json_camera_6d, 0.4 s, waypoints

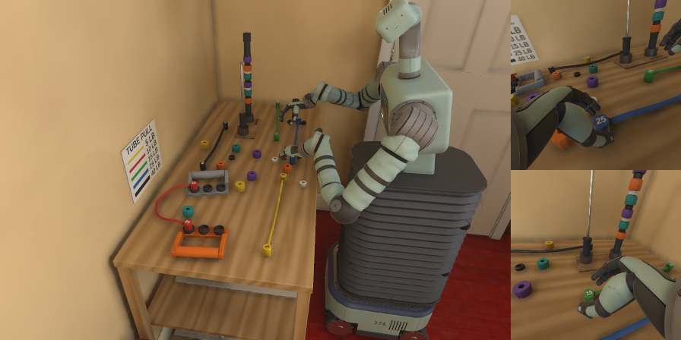R 137 -218 1546, -45 88 11, -65 -41 64, 42, tips 13 12 104, 18 67 106, 3 67 106. L 151 -53 1436, 9 35 93, 99 8 -12, 42, tips 12 -12 105, 18 -66 105, 4 -67 106. Base. Camera 773, -1 -84 -55
{"right": {"position": [0.137, -0.218, 1.546], "rotation": [-0.614, -0.216, -0.759, -0.647, -0.413, 0.641], "gripper": 0.042, "thumb": [0.013, 0.012, 0.104], "index": [0.018, 0.067, 0.106], "middle": [0.003, 0.067, 0.106]}, "left": {"position": [0.151, -0.053, 1.436], "rotation": [0.114, -0.932, 0.343, 0.990, 0.076, -0.122], "gripper": 0.042, "thumb": [0.012, -0.012, 0.105], "index": [0.018, -0.066, 0.105], "middle": [0.004, -0.067, 0.106]}, "base": [0.000, 0.000, 0.000]}

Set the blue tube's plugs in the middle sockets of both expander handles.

{"right": {"position": [0.137, -0.216, 1.546], "rotation": [-0.622, -0.216, -0.753, -0.640, -0.415, 0.647], "gripper": 0.043, "thumb": [0.013, 0.012, 0.104], "index": [0.018, 0.067, 0.106], "middle": [0.004, 0.067, 0.106]}, "left": {"position": [0.150, -0.053, 1.436], "rotation": [0.114, -0.932, 0.343, 0.990, 0.076, -0.121], "gripper": 0.032, "thumb": [0.012, -0.017, 0.105], "index": [0.018, -0.061, 0.105], "middle": [0.004, -0.062, 0.106]}, "base": [0.000, 0.000, 0.000]}
